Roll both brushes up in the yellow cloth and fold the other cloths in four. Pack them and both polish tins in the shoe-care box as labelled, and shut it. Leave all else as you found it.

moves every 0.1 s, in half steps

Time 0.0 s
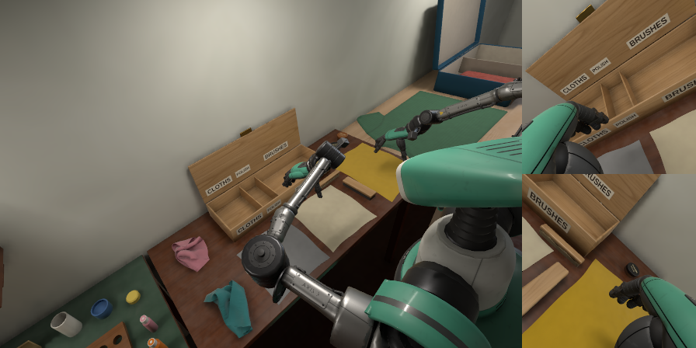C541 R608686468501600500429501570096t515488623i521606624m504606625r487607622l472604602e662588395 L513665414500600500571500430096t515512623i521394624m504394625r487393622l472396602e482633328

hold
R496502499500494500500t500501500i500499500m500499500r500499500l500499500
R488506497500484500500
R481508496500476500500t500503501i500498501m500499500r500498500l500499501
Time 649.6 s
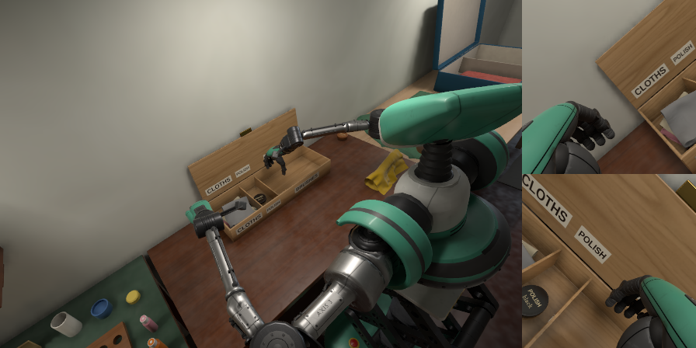C541 R491692474499600500426499568069t515504624i521589625m504589625r488590622l473588609e595646466 L430667391485595527547531417049t515486624i521421625m504421625r487421621l472418609e486634283

R564500554500510498500
R567500556498510500500t500499500r500501500l499504499
R571500559500512500500
R572502562500514500500t500499500i500501500m500501500r500501500l500503499e564496517
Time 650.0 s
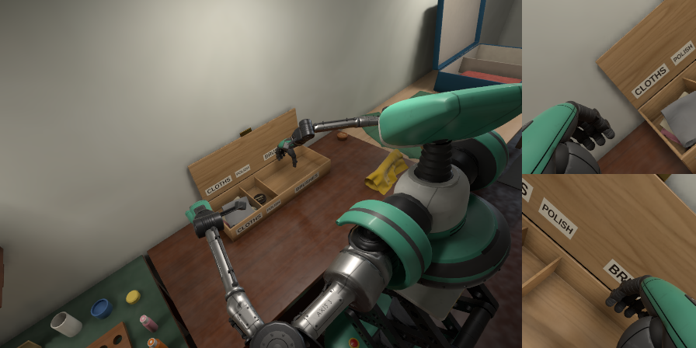C541 R502692484499600500431500572071t515504624i521590625m504590625r488590622l472591609e607646471 L430667391485595527547531417049t515486624i521421625m504421625r487421621l472418609e486634282

R574504562500514500500e564492515
R576502564498514500500t500499500
R577502567498514498500
R579500567500514498500t500499500i500501500m500501500r500501500l500501500
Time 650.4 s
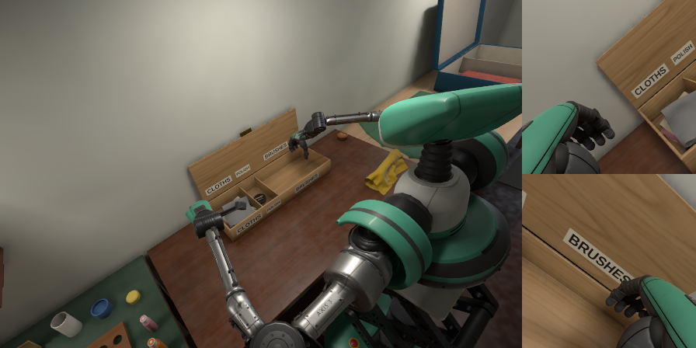C541 R519692499500600500439500579073t515503624i521591625m504591625r488591622l472593608e620646473 L430667391485595527547531417049t515486624i521421625m504421625r487421621l472418609e486634283

R579502567500516500500
R579502569500516500500
R577504569500516500500e552492497
R575504566500516500500
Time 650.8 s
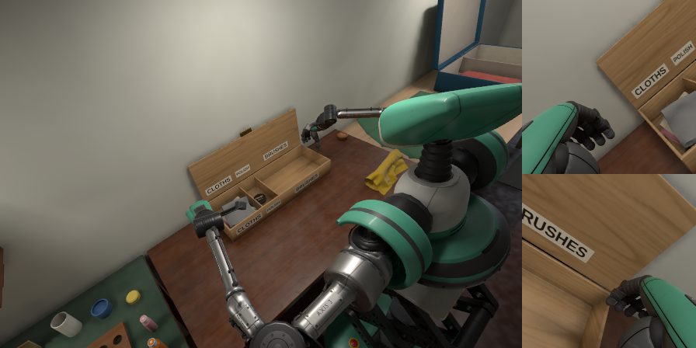C541 R535693513500600500448500586074t515502624i521591625m504591625r488592622l473592608e632646474 L430667391485595527547531417049t515486624i521421625m504421625r487421621l472418609e486634282

R573502566500516500500
R574504564500514500500t500499500m500501500r500501499
R570506563500514500500
R566504560500514500500r500501500
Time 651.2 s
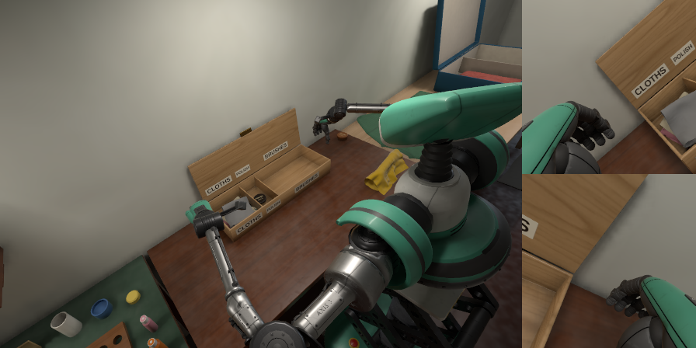C541 R550694526500600500458500591075t515502624i521591625m504592625r488592621l473592608e640645472 L430667391485595527547531417049t515486624i521421625m504421625r487421621l472418609e486633283

R563504557500516498500
R559504555500514498500e519492496
R554506549500514500500
R549506548502514500500l500502499
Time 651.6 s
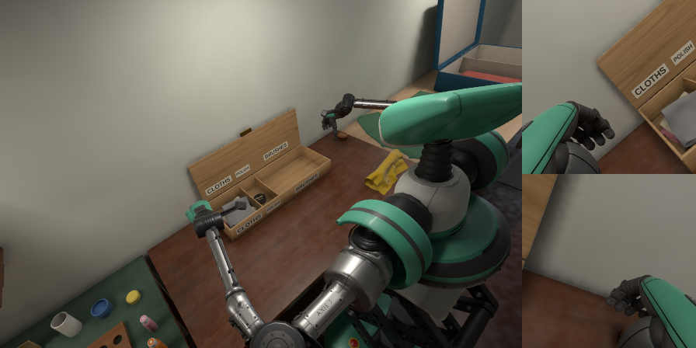C541 R562695538500600500467500594075t515502624i521591625m504592625r488593622l473592608e644644472 L430667391485595527547531417049t515486624i521421625m504421625r487421621l472418609e486634283

R545508545502512500500
R541512544500512500500
R540520542500512500500
R536526541500512500500
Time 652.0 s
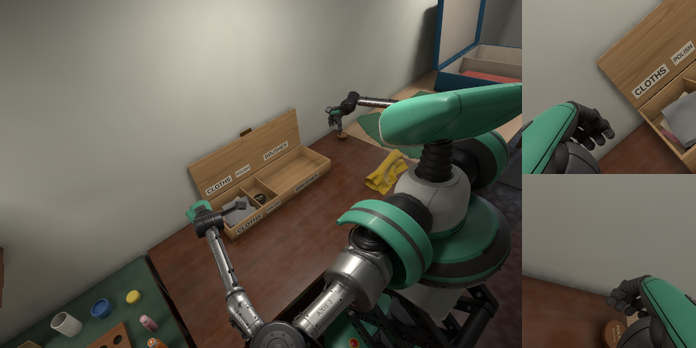C541 R571698547500600500476500597075t515502624i521591625m504592625r488593622l473591608e645645471 L430667391485595527547531417049t515486624i521421625m504421625r487421621l472418609e486634282

R535530543500512500500
R533532542500514500500
R532534540500512500500
R528534539502512500500
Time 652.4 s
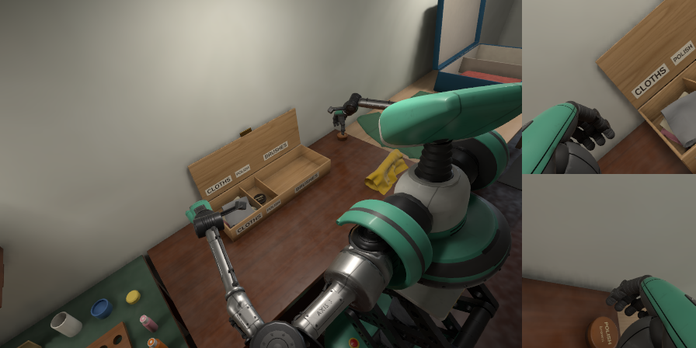C541 R577703554500600499483501599075t515502624i521591625m504592625r488593622l473591608e642647472 L430667391485595527547531417049t515486624i521421625m504421625r487421621l472418609e486634282

R526532537502510500500
R522532532502510500500
R520526527500508500500
R515520522500506500500
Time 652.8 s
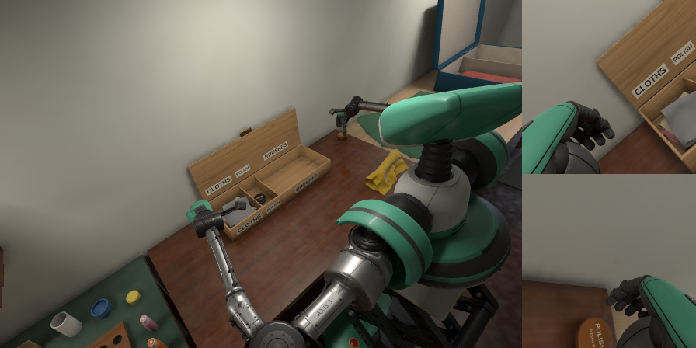C541 R583711562500600500491500600075t515502624i521591625m504592625r488593622l473591608e638650472 L430667391485595527547531417049t515486624i521421625m504421625r487421621l472418609e486634282

R509510512
hold
hold
R500504500
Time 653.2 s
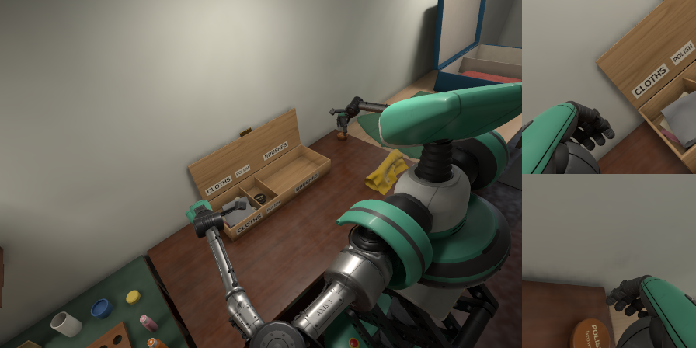C541 R584712564500600500492500600075t515502624i521591625m504592625r488593622l473591608e637651472 L430667391485595527547531417049t515486624i521421625m504421625r487421621l472418609e486634282

R500510498
R498518498
R500520498e498500502
R498522498
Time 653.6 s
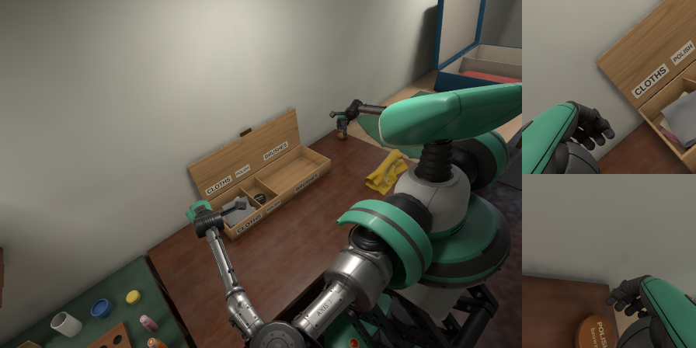C541 R583716564500600500492500600075t515502624i521591625m504592625r488593622l473591608e636651472 L430667391485595527547531417049t515486624i521421625m504421625r487421621l472418609e486634283

R501522496r500499500l499502499
R499524496
R498520498t500501500
R498514498m500499500
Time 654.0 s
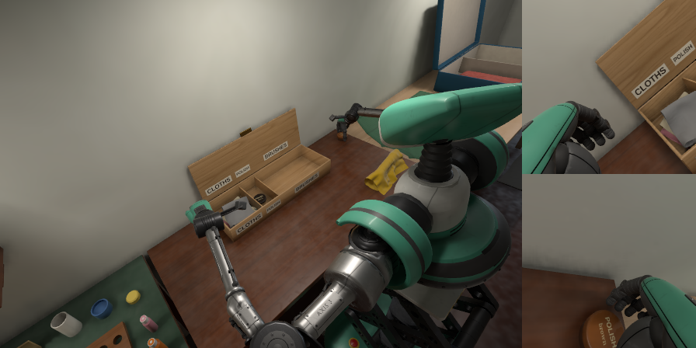C541 R583720563500600500492500600075t515502624i521591625m504592625r488592622l473590609e636653472 L430667391485595527547531417049t515486624i521421625m504421625r487421621l472418609e486634282

R498508498
R500504498
R500502500
Rr500498500l499503499
Rt500505500i500497500m500499500
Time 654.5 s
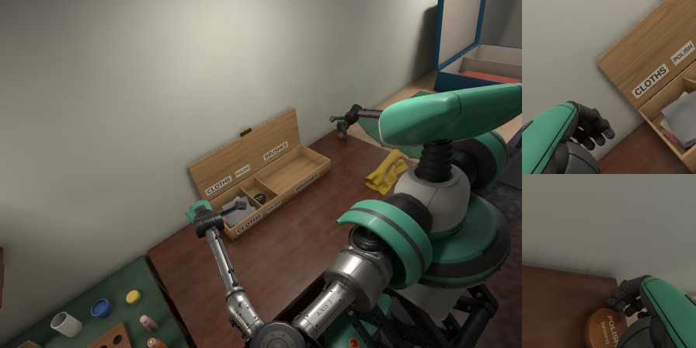C541 R583721563500600500492500600074t515502624i521591625m504591625r488591622l473590609e635653472 L430667391485595527547531417049t515486624i521421625m504421625r487421621l472418609e486634282

Rt500501500i500499500r500499500
Rt500505500i500497500m500498500r500497500l500499500
Rt500501500m500498500r500498500
Rt500504500i500498500m500499500r500498500
Rt500511500i499494500m500497500
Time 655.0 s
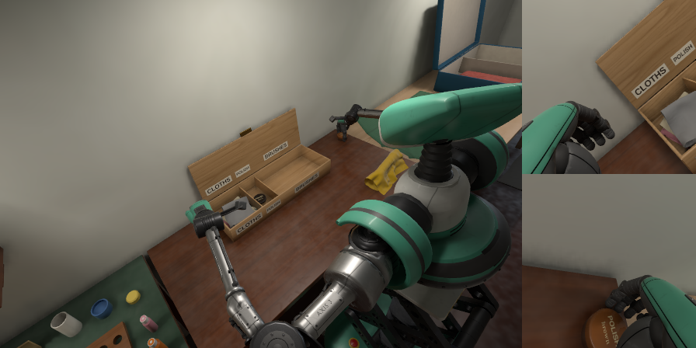C541 R583721563500600500492500600067t515506624i521588625m504589625r488589622l473586610e635653472 L430667391485595527547531417049t515486624i521421625m504421625r487421621l472418609e486634282

Rt500503500i500496500m500495500r500496500l499500499
Ri500499500m500499500l499501499
Ri500499500m500497500l499501499
hold
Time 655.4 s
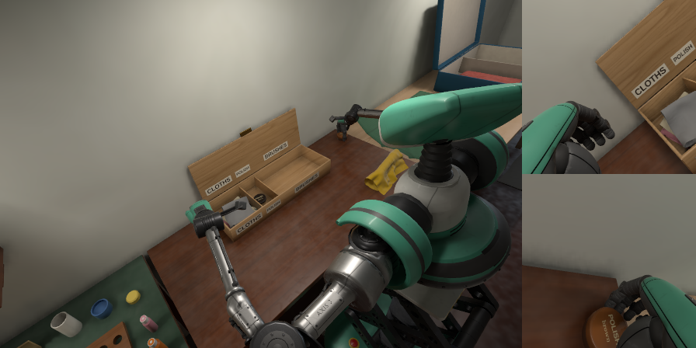C541 R583721563500600500492500600060t515510624i521585625m504586625r488585622l473583611e635653472 L430667391485595527547531417049t515486624i521421625m504421625r487421621l472418609e486634282

Rt500503500i500496500m500495500r500496500
Rt500502500i500499500m499500500l499500498
Rt500508500i500496500m500499500
Rt500501500i500499500m500499500l499502498
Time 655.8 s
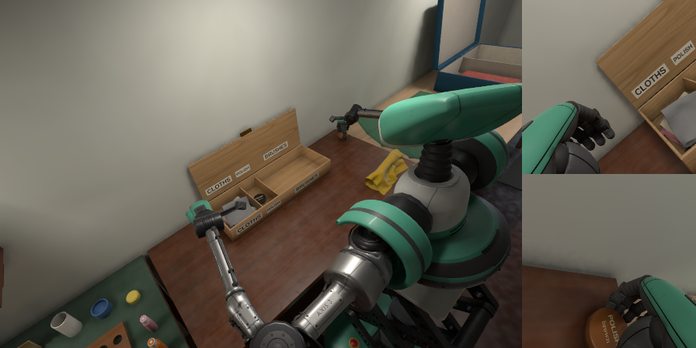C541 R583721563500600500492500600055t515512625i521582625m504584625r488581622l473582610e635653472 L430667391485595527547531417049t515486624i521421625m504421625r487421621l472418609e486634283

Rt500507500i500496500m500497500r500496500l500498499
Rt501513498i500492499m500495499l500496500
Rt501517497i500491499m500495499
hold
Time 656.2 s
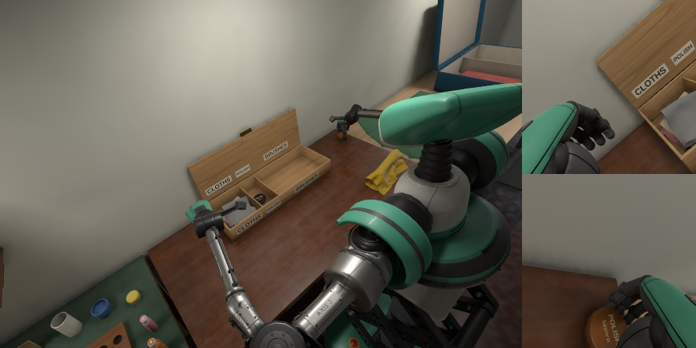C541 R583721563500600500492500600051t515515624i521581625m504582625r488578622l472579609e635653472 L430667391485595527547531417049t515486624i521421625m504421625r487421621l472418609e486634283

Rt501517497i499489499m500493499r500497500l500497500
Rt501516498
hold
hold
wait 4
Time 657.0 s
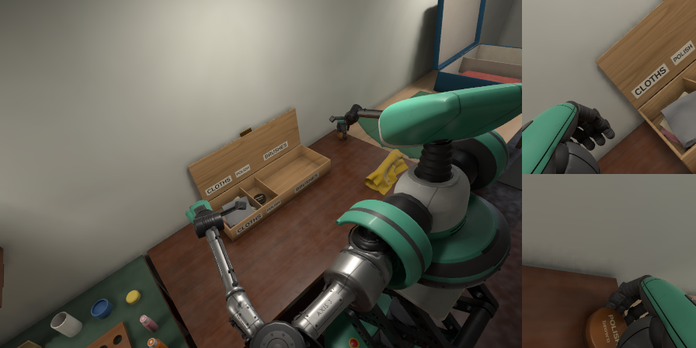C541 R583721563500600500492500600051t515515624i521581625m504582625r488575622l472577609e635653472 L430667391485595527547531417049t515486624i521421625m504421625r487421621l472418609e486634282

R498490498
R499478496
R497466493
R498462491500498500500
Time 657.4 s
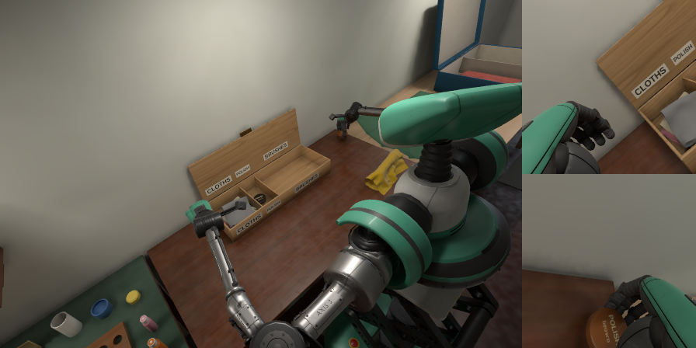C541 R583717562499600500492500600051t515515624i521581625m504582625r488575622l472577609e637652472 L430667391485595527547531417049t515486624i521421625m504421625r487421621l472418609e486634283

R496458491
R494456488500496498500t500517497i500489499
R494454488
R493456486500496500500
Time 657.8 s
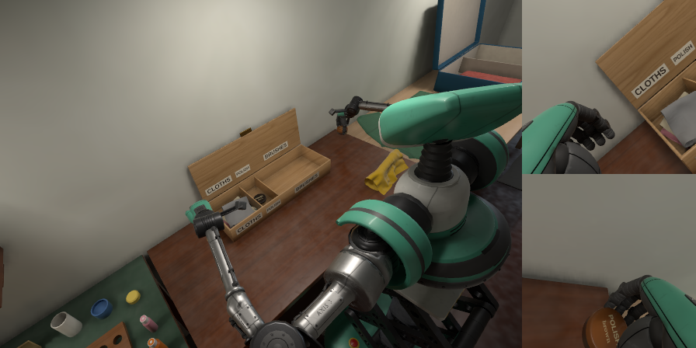C541 R582708560500600500490500599051t515515624i521581625m504582625r488575622l472577609e641649472 L430667391485595527547531417049t515486624i521421625m504421625r487421621l472418609e486634283

R493460484
R489466483500496500500
R484470480500494500500
R480474473498492500500
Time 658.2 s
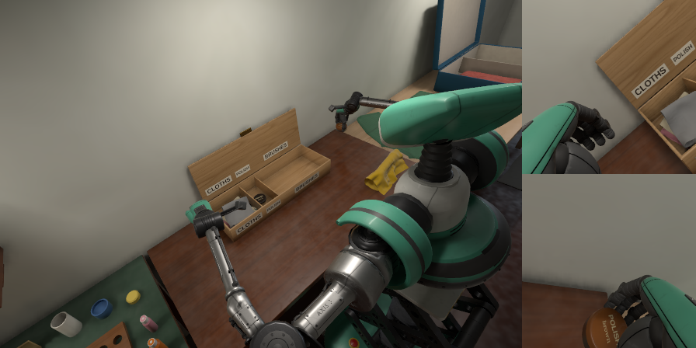C541 R579702556500600500486500599051t515515624i521581625m504582625r488575622l472577609e643647472 L430667391485595527547531417049t515486624i521421625m504421625r487421621l472418609e486634282

R472476463498490500500e513488497
R461478454500488500500e511486498
R453478446500488500500
R448478439500488500500
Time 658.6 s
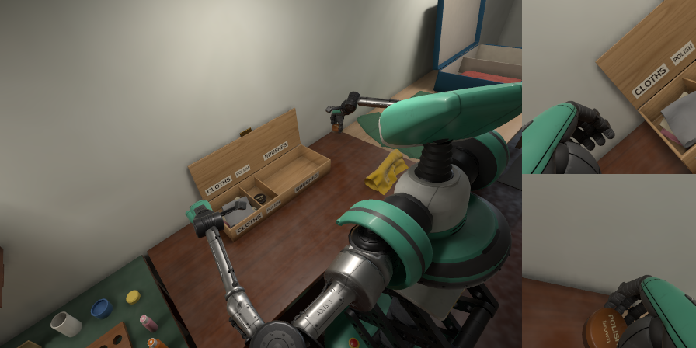C541 R571697546500600500479500598051t515515624i521581625m504582625r488575622l472577609e645645471 L430667391485595527547531417049t515486624i521421625m504421625r487421621l472418609e486634282

R441480435500486500500
R437482434500484500500
R436486432498484500500
R435488434498484500500
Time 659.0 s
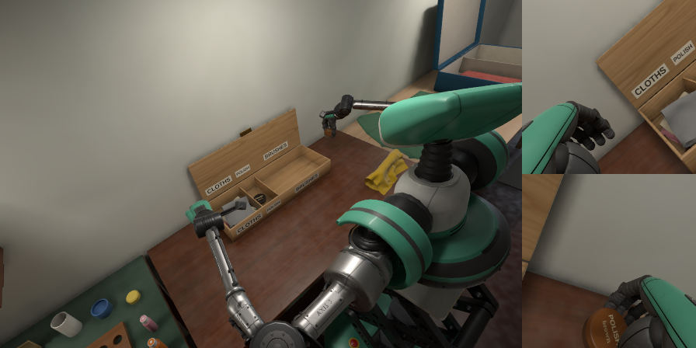C541 R558694533500600500468500595051t515515624i521581625m504582625r488575622l472577609e644645472 L430667391485595527547531417049t515486624i521421625m504421625r487421621l472418609e486634283

R435490436500484500500e478498505
R436494440500484500500e474494506
R435496444500486500500
R435498444498486500500
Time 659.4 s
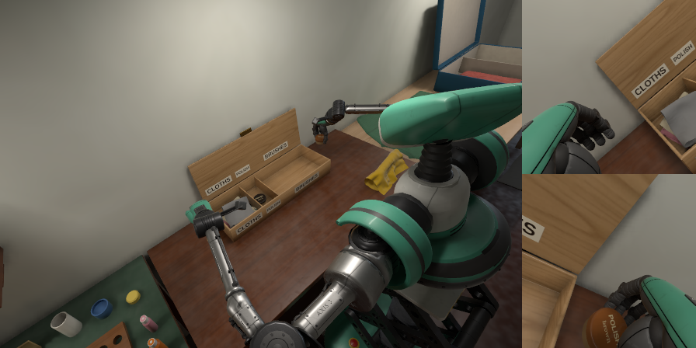C541 R547693522500600501460500591051t515515624i521581625m504582625r488575622l472577609e638644473 L430667391485595527547531417049t515486624i521421625m504421625r487421621l472418609e486634283

R433498444498486502500
R431500441500486502500
R427500440500484500500
R426500438500484500500e446500502
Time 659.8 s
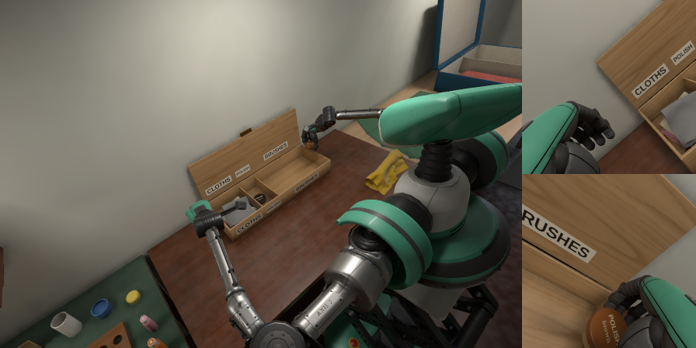C541 R531693508500600500449500586051t515515624i521581625m504582625r488575622l472577609e630646474 L430667391485595527547531417049t515486624i521421625m504421625r487421621l472418609e486634283

R424500438500484500500e445498500
R424500436500484500500
R424500438500484500500
R426500438500486500500
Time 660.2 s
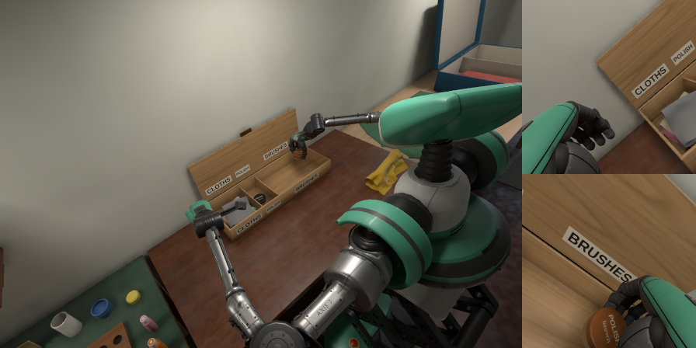C541 R517693497500600500441500581051t515515624i521581625m504582625r488575622l472577609e617646473 L430667391485595527547531417049t515486624i521421625m504421625r487421621l472418609e486634282

R426500438500486500500
R426500438500486502500e438498486
R427500440502484502500e438496484
R431498443502486500500e438494482
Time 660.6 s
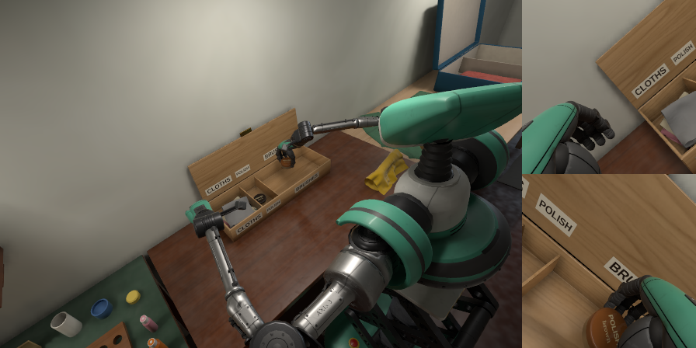C541 R500694483500600500432500573051t515515624i521581625m504582625r488575622l472577609e604646470 L430667391485595527547531417049t515486624i521421625m504421625r487421621l472418609e486633282

R436500446500488500500
R438500449500488500500
R443500454500488502500
R447502455500490502500
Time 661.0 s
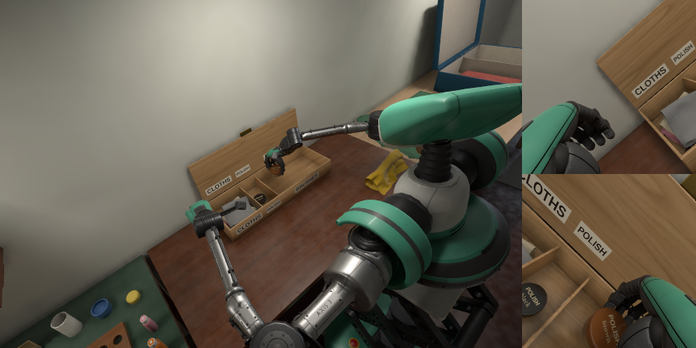C541 R488694473500600500426500567051t515515624i521581625m504582625r488575622l472577609e593646465 L430667391485595527547531417049t515486624i521421625m504421625r487421621l472418609e486634283

R454502461500492502500
R457502464500492500500
R462502471500494500500
R465506472500494500500
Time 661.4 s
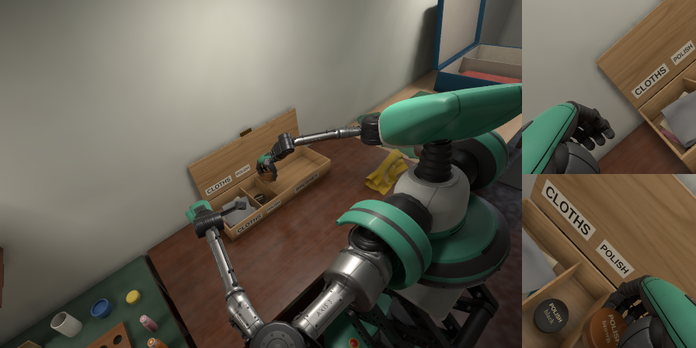C541 R479695466500600500423500563051t515515624i521581625m504582625r488575622l472577609e584647460 L430667391485595527547531417049t515486624i521421625m504421625r487421621l472418609e486634282

R468510476502494500500
R468516476
R470518479500496502500e472500477
R472520479500496502500
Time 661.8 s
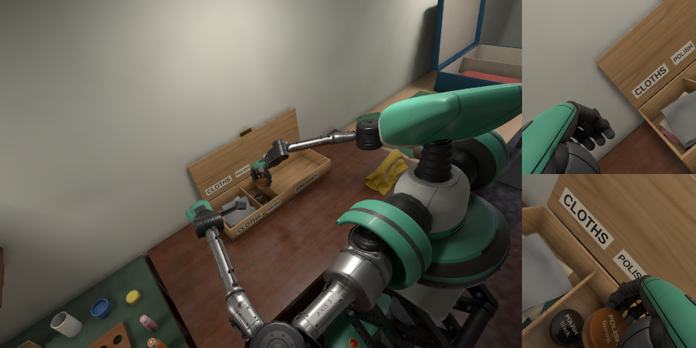C541 R473698461500600500420500561051t515515624i521581625m504582625r488575622l472577609e578648455 L430667391485595527547531417049t515486624i521421625m504421625r487421621l472418609e486634282

R475518484500496500500
R477518484500496500500
R480514487
R484510490
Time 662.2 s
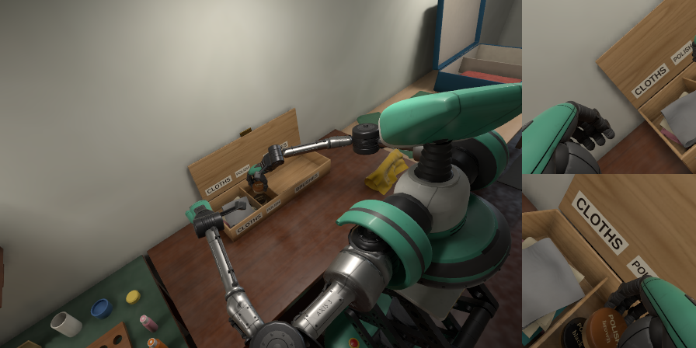C541 R468702458500600500419500559051t515515624i521581625m504582625r488575622l472577609e574649450 L430667391485595527547531417049t515486624i521421625m504421625r487421621l472418609e486634283

R491506494
hold
hold
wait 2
R500504500
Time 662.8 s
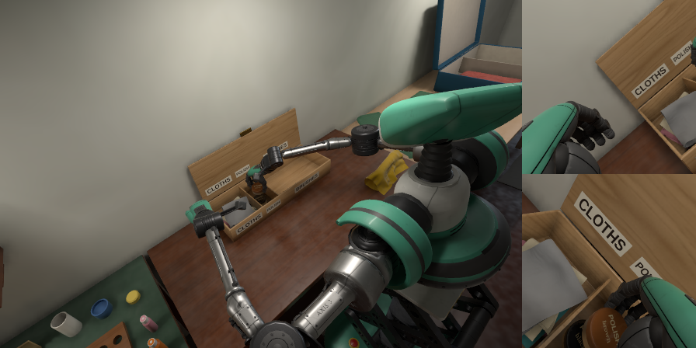C541 R467702458500600500419500559051t515515624i521581625m504582625r488575622l472577609e573649449 L430667391485595527547531417049t515486624i521421625m504421625r487421621l472418609e486634283

R500510500
R500518500
R502520500
R502522500
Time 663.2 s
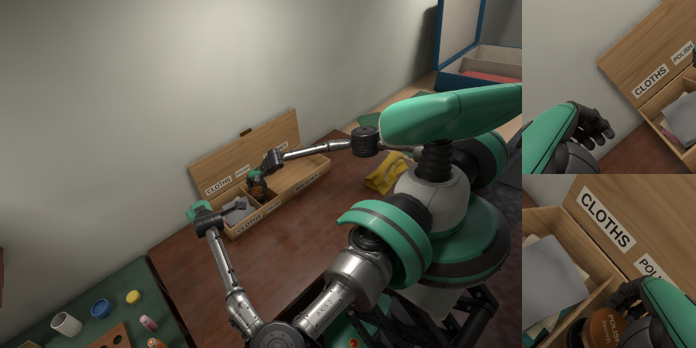C541 R467706458500600500419500559051t515515624i521581625m504582625r488575622l472577609e573651449 L430667391485595527547531417049t515486624i521421625m504421625r487421621l472418609e486634282

R500522500
R500524500
R500524498t502517498i499489499m501494499
R500522500
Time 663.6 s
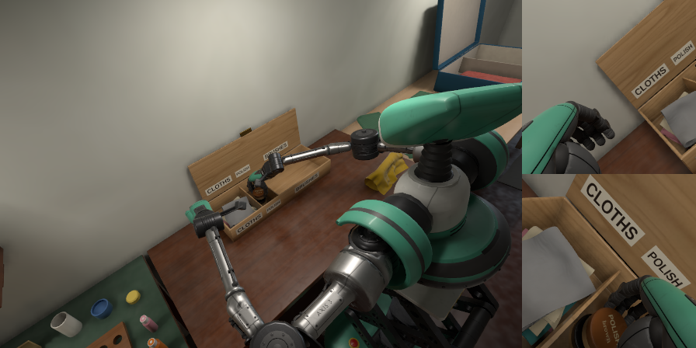C541 R467710458500600500419500559051t515515624i521581625m504582625r488575622l472577609e573653448 L430667391485595527547531417049t515486624i521421625m504421625r487421621l472418609e486634282

R500520500
R500518500
R500514500
R500508500
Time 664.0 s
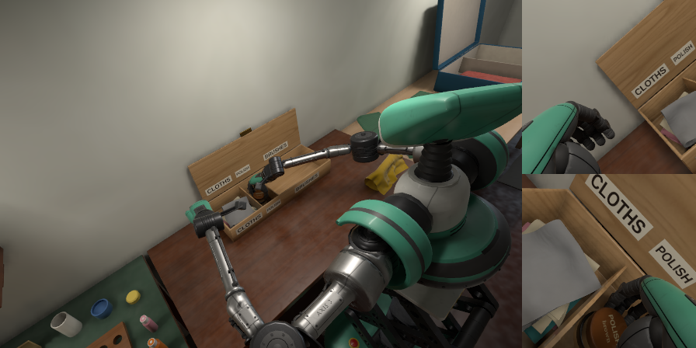C541 R467714458500600500419500559051t516515625i521581625m504582625r488575622l472577609e572655447 L430667391485595527547531417049t515486624i521421625m504421625r487421621l472418609e486634282

hold
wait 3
R502506500t500513498i500492499m500495499
Rt500504500i500497500m500498500
Rt500499500i500501500m500501500r500501500l500501500
